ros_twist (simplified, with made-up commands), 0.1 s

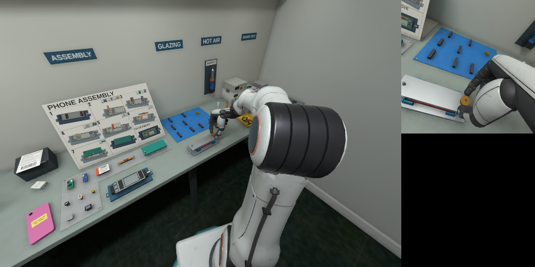R 593 -122 52, -4 22 -98, 99 16 -1, 12, tips 21 42 177, 22 91 178, 9 61 103, -14 58 89, -31 56 80. Camera 22 131 581, 73 -22 -65, -29 -96 0

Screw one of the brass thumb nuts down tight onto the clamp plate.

twist: {linear: {x: 0.000, y: 0.001, z: 0.000}, angular: {x: 0.00, y: 0.00, z: 0.00}}
gripper: {position: 0.014}
thumb: {thumb_x: 0.000, thumb_y: 0.000, thumb_z: 0.000}
index: {index_x: 0.000, index_y: 0.000, index_z: 0.000}
middle: {middle_x: 0.002, middle_y: 0.006, middle_z: 0.010}
ring: {ring_x: 0.000, ring_y: 0.000, ring_z: 0.000}
little: {little_x: 0.000, little_y: 0.000, little_z: 0.000}
